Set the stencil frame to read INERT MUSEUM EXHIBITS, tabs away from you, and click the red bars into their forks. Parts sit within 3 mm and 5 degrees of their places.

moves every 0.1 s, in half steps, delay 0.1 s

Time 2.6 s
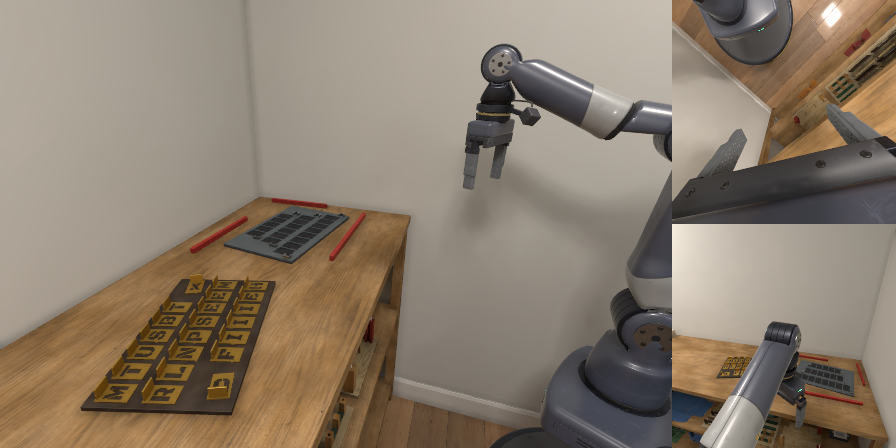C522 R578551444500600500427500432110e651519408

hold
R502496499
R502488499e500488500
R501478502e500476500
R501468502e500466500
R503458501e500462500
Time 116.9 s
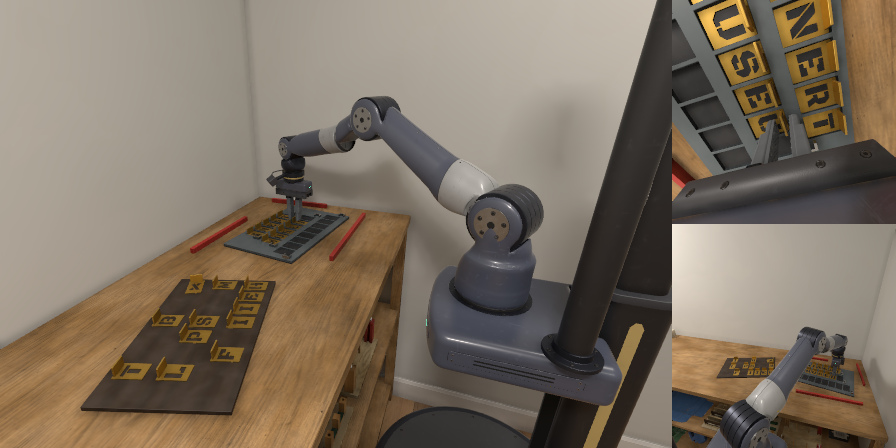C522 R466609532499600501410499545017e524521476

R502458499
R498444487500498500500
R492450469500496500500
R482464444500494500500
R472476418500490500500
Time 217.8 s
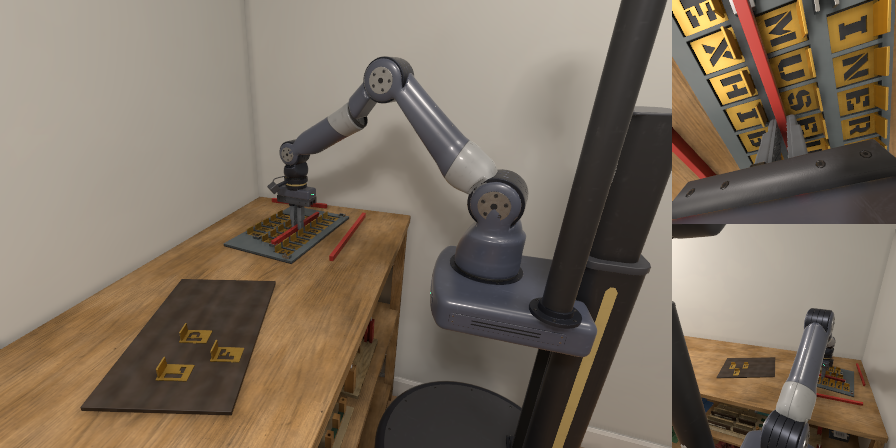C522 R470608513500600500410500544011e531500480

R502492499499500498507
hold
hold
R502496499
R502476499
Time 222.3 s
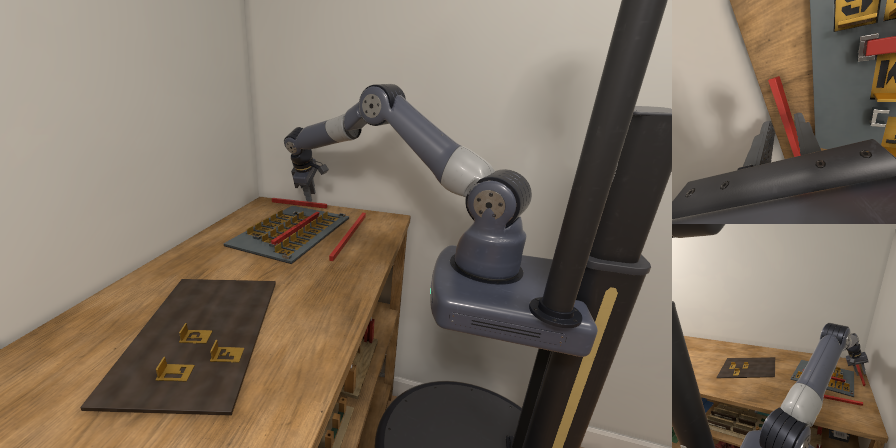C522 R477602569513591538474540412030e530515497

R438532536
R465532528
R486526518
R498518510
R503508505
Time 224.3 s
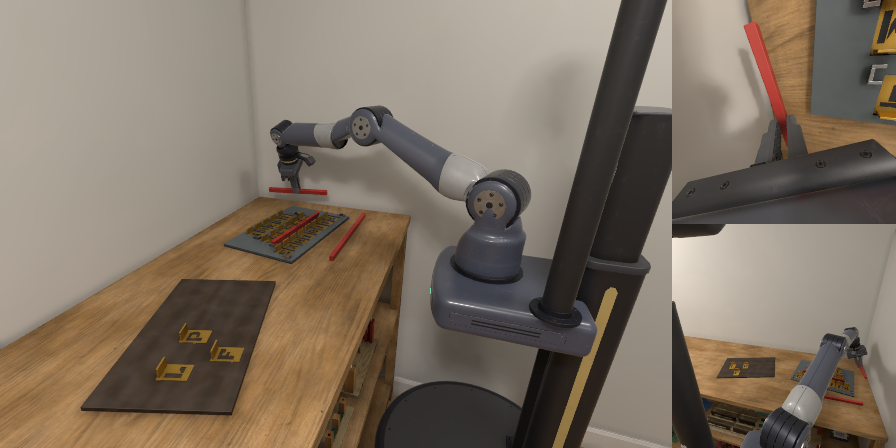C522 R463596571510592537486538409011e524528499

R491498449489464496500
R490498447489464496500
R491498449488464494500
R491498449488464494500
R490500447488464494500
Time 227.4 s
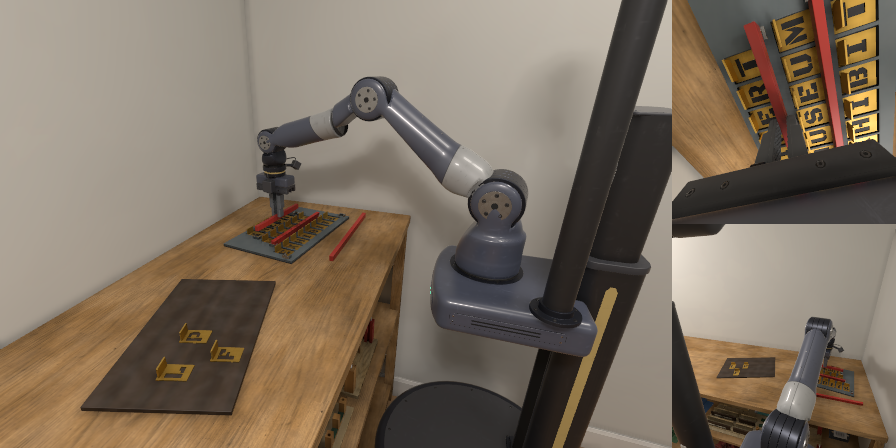C522 R454601520500600502590501456011e523510483

R502512504511500523500
R504510503513500527500
R501510502512500525500
R501512502508500516500
R502512499
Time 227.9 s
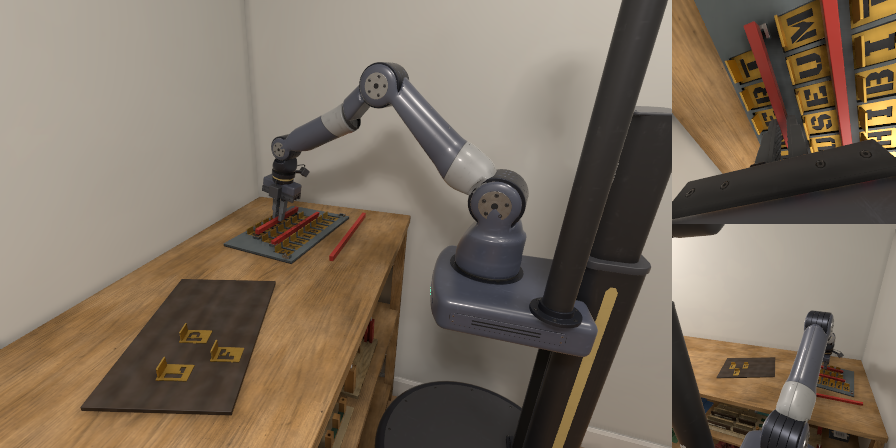C522 R454605521481598511588522457011e528503480

R500506496
R499506489
R502508490
R506508493496500497500
R503504501491500486500
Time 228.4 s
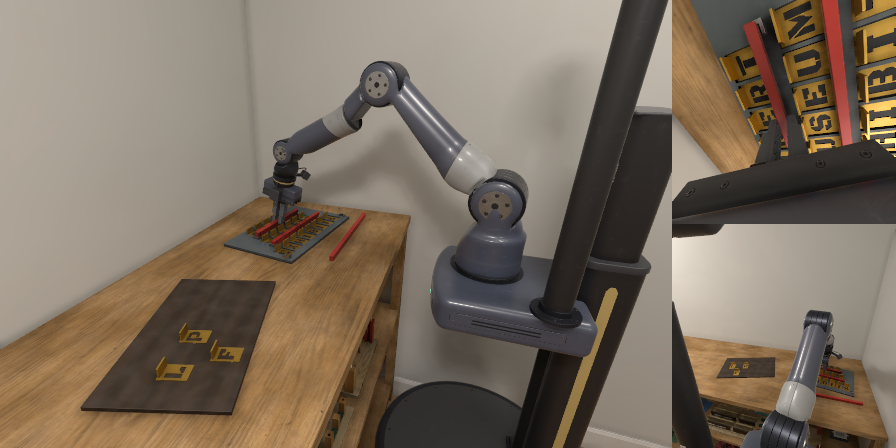C522 R454606520481597511588522457011e528503480

R502502504489500477500
R501502502491500482500
hold
hold
R503498501
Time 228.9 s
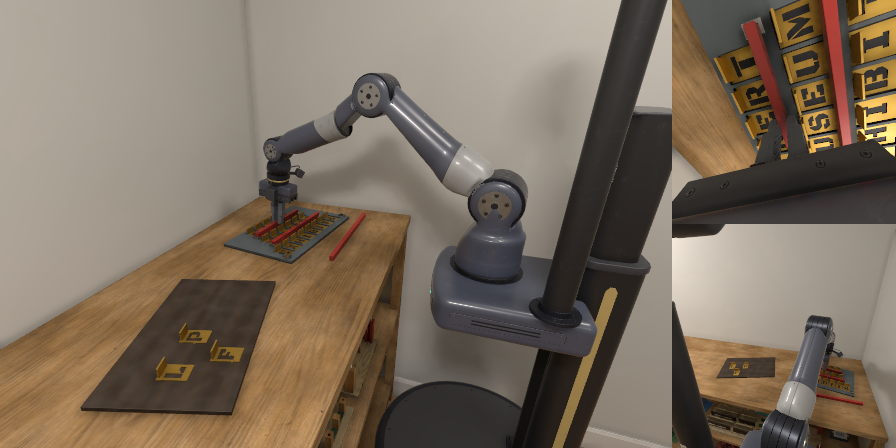C522 R453607520492600505589509456011e525508482

R503500501500500500510
R503500501500500500506
R503498501
hold
R502500499499500498500
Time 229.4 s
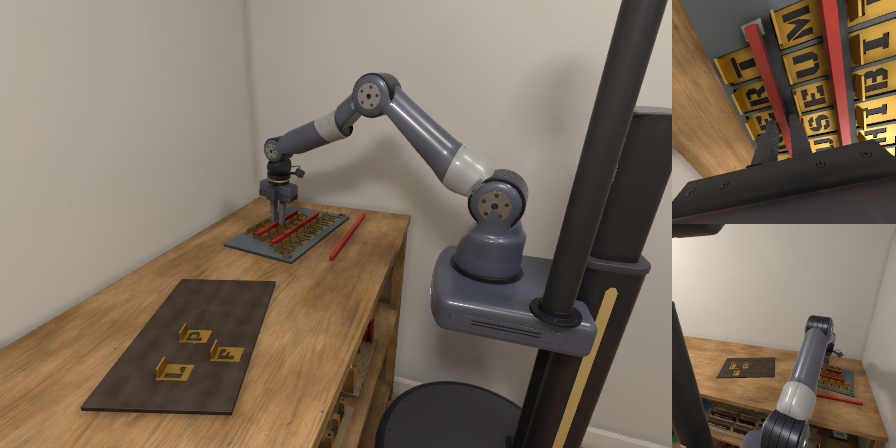C522 R454607521492600505589509456017e525508482

R502506499496500491500
R500510500493500486500
R500506500495500489500
hold
hold
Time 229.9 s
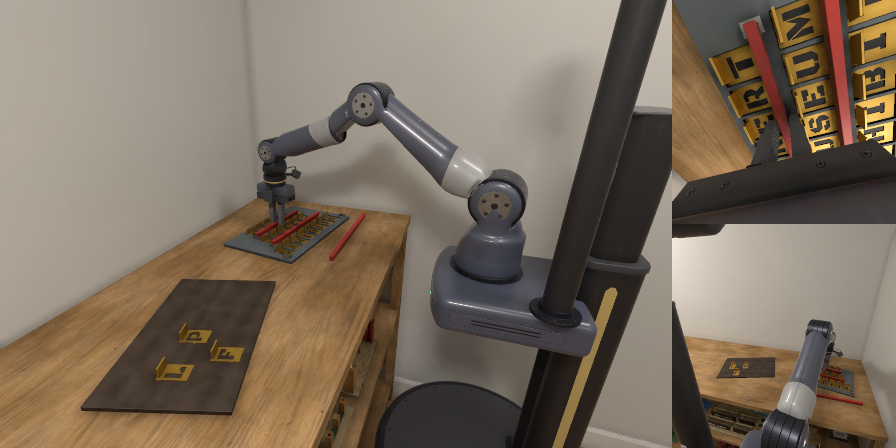C522 R453608520500600501590501456017e522513484

R503498501500500500483
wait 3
R502500499
hold
hold
R502506499
R501510502
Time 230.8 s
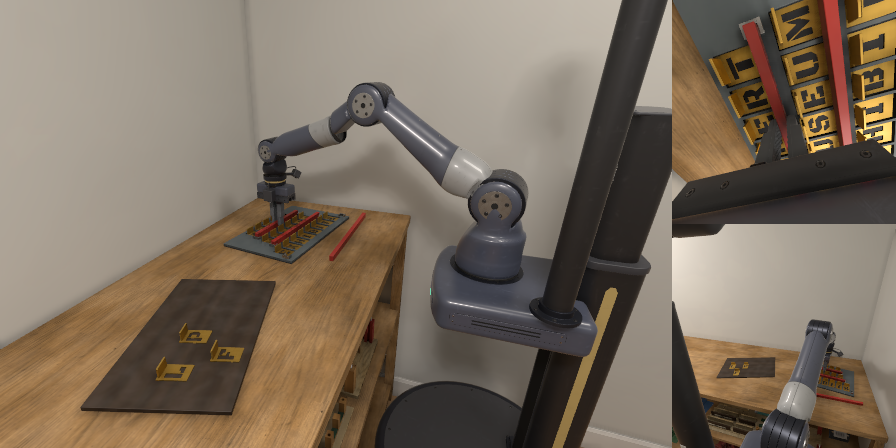C522 R453608521500600501590501456011e522514484

R501516502
R503522501
R503528501
R503532501
R501532502
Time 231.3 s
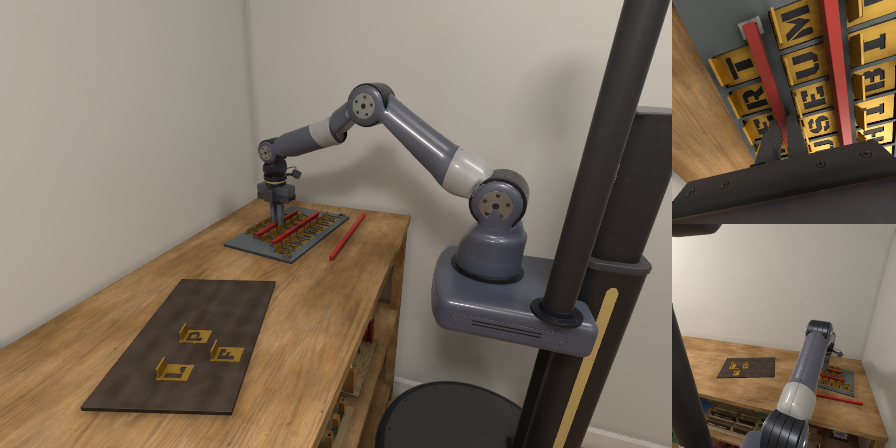C522 R454609521500600502590501456011e521514484

hold
hold
R501520502
R501510502
R501500502
R501494502
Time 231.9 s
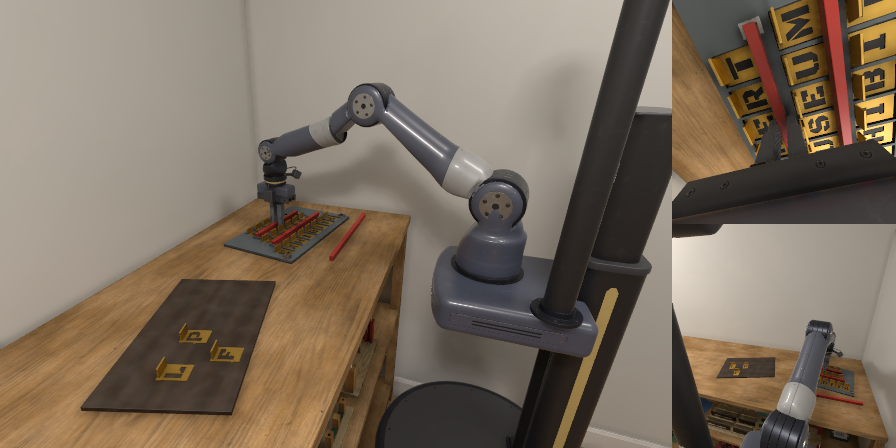C522 R454609521500600501590501456011e522514484

R501492502
hold
hold
R501492502500500500510
R501492502500500500507
hold
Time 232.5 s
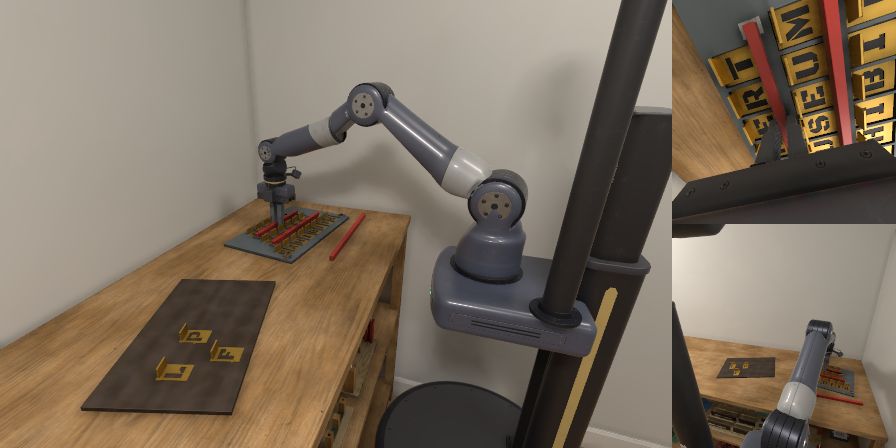C522 R453608521500600501590501456014e522513484

hold
R502486499
R502464499
R512450501501500502512
R529454504500498500500
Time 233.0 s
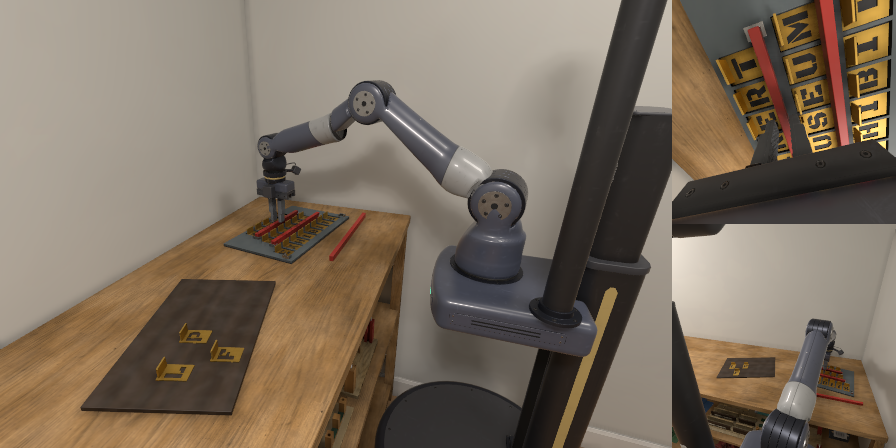C522 R453604521500600501590501456018e523512483

R554464512
R577480519498496501500
R594490520498494501500
R598496520500494500500
R596498521500494500500
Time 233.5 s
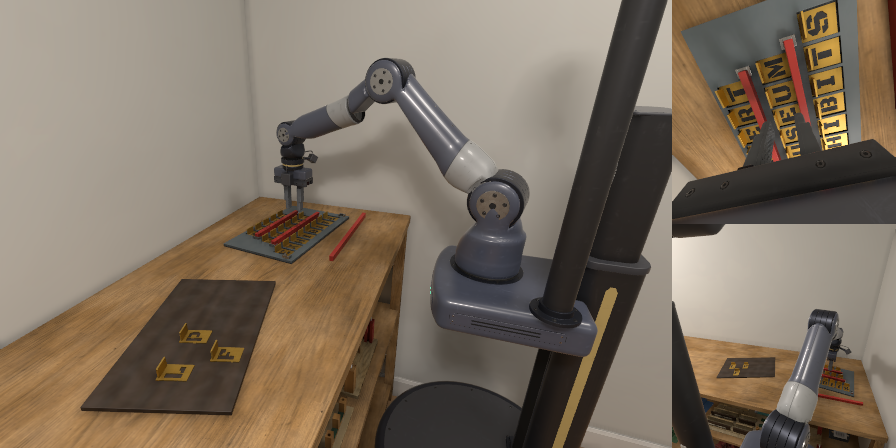C522 R469597525499600501591501459030e534499483

R597498523499494498500
R596498521499494498500
R598500520499494498500
R596500521500494500500
R596502521500494500500
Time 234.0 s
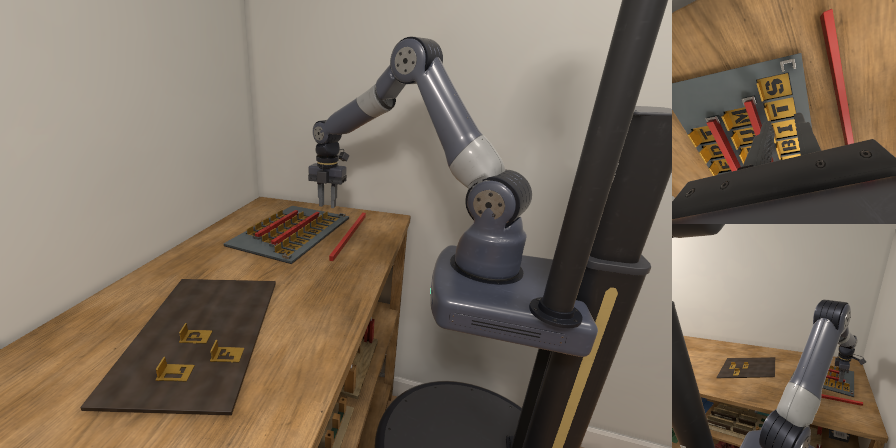C522 R495597531500600500593500464030e548489484

R591508519
R577514517499496498500
R554518512499496498500
R534520506
R517516503
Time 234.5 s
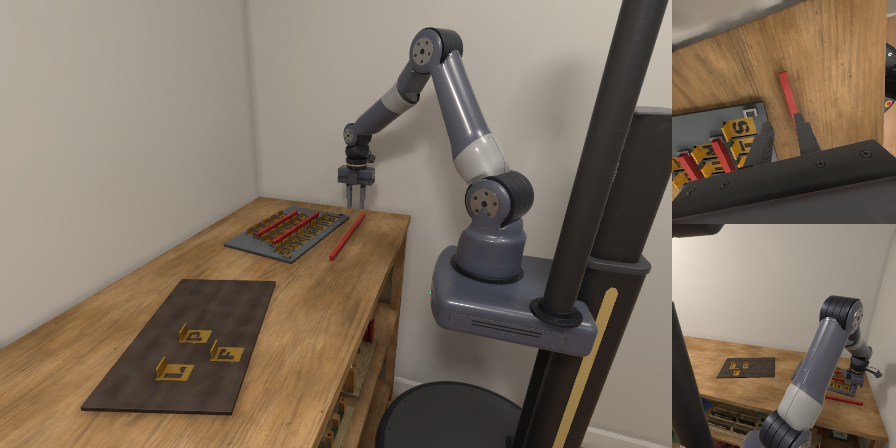C522 R516599536500600500595500468030e558485486

R507508501
hold
hold
hold
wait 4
R491500467500500500492
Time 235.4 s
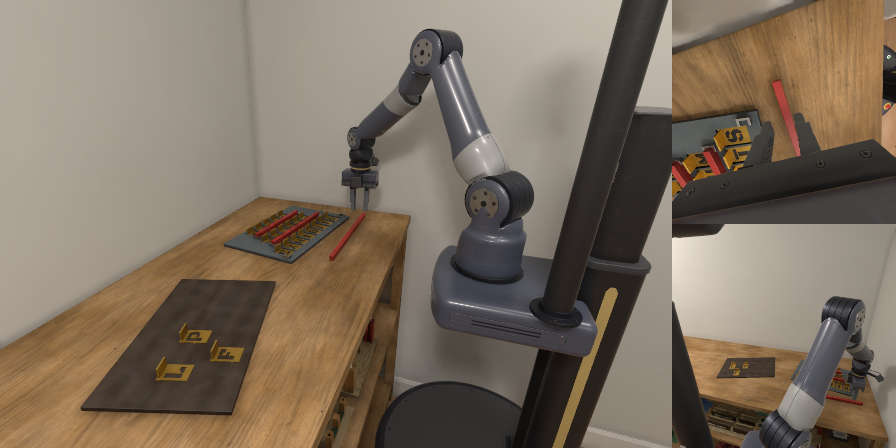C522 R519602536500600500595500468030e558485487

R480500434
R477502418
R478506422
R478512422
R480518425
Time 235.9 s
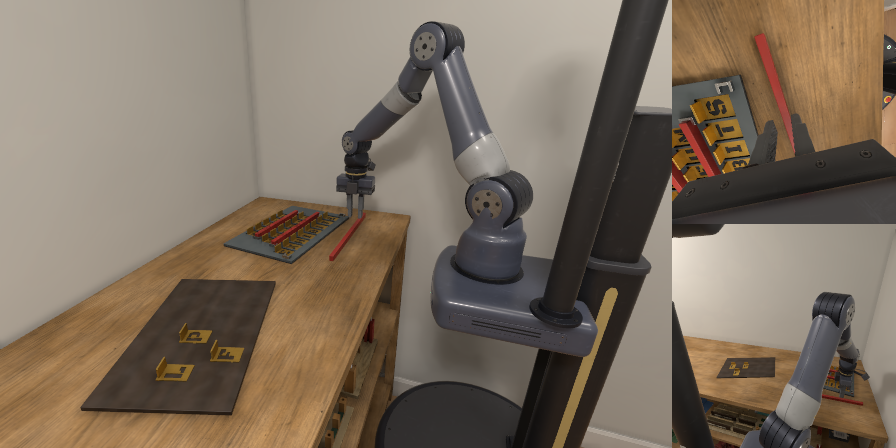C522 R514602521500600500595500468022e556482480

R483526442
R489532463
R496530482
R499522494
hold
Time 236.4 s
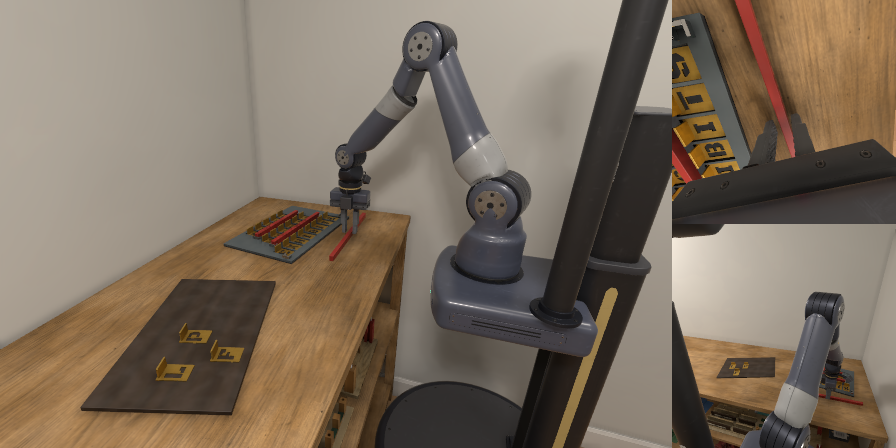C522 R510610507500600500595500468022e550484477

hold
hold
R502500499501498502478
hold
R502500499500500500500
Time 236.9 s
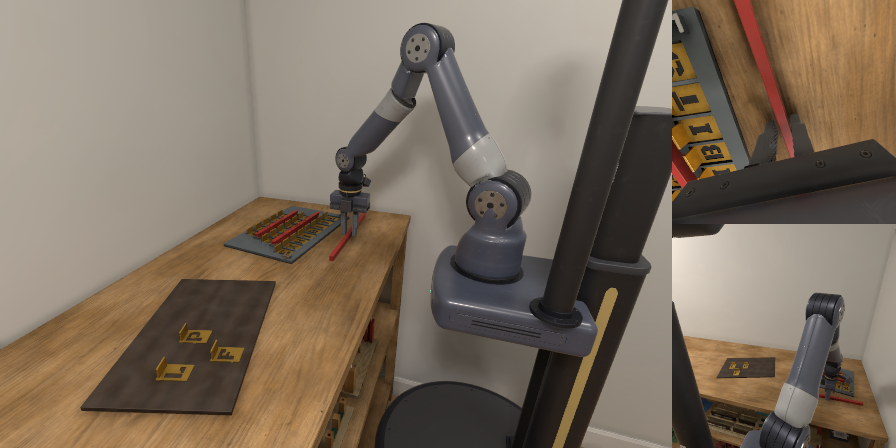C522 R510611507500600500595500469016e550484477

R500500500
hold
hold
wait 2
R502470499
R498440501
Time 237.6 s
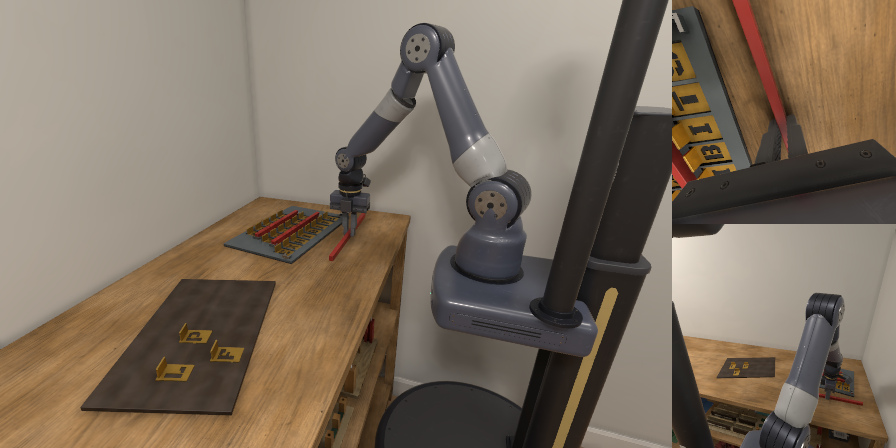C522 R510611507500600500595500469011e550484477

R484432499500504500500
R464446495500506500500
R434468491500510500500
R415490489500514500500
R418508490501514502500
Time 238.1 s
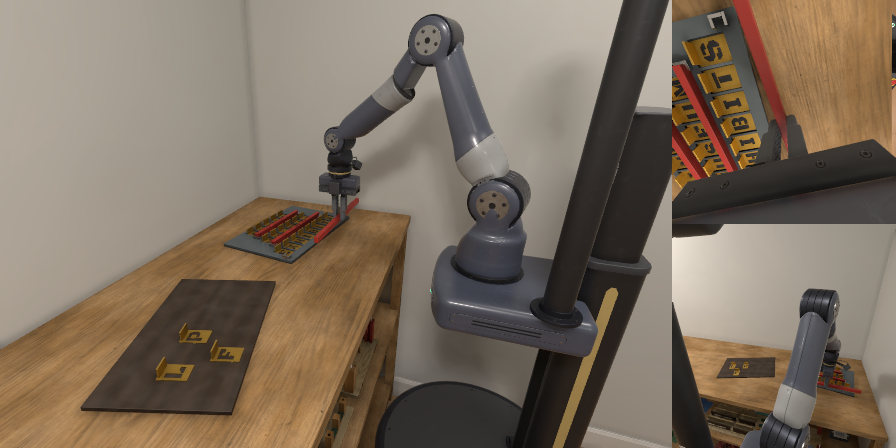C522 R499597506500600500593500463011e553481472

R434518491501510502500
R457524494501506502500
R474524497501504502500
R491514500
hold
